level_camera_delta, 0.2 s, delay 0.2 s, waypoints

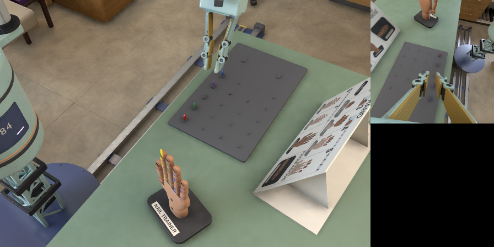R 49 825 904, -17 92 -36, -89 1 45, 22. Base. Camera 968, -4 78 63, 100 5 0

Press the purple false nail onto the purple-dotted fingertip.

R509540530503513499500 B500499500
